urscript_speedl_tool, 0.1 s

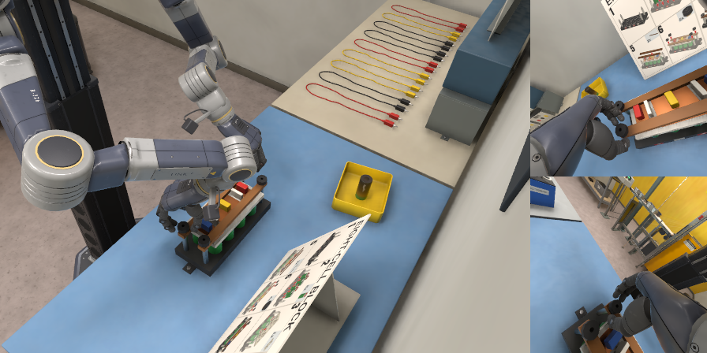R -138 774 567, 0 100 0, -99 0 11, 31, tips 15 24 124, 23 69 126, 7 70 125, -10 40 66, -21 39 59. L -16 774 750, 1 100 0, -93 1 36, 31, tips 15 -24 124, 24 -70 126, 6 -70 125, -10 -40 66, -22 -39 59. Base. Camera 889, 4 73 68, 100 -5 0

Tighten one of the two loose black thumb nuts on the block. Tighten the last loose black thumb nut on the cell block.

speedl(in_tool([0.000, 0.000, 0.000, 0.00, 0.00, 0.00]), a=5) # right
rq_move(200) # right
set_thumb([0.000, 0.000, 0.000]) # right
set_index([0.000, 0.000, 0.000]) # right
set_middle([0.000, 0.000, 0.000]) # right
set_ring([0.000, 0.000, 0.000]) # right
set_little([0.000, 0.000, 0.000]) # right
speedl(in_tool([-0.003, 0.001, 0.012, 0.00, 0.00, 0.00]), a=5) # left
rq_move(198) # left
set_thumb([0.000, 0.000, 0.000]) # left
set_index([0.000, 0.000, 0.000]) # left
set_middle([0.000, 0.000, 0.000]) # left
set_ring([0.000, 0.000, 0.000]) # left
set_little([0.000, 0.000, 0.000]) # left
set_base([0.000, 0.000, 0.00])
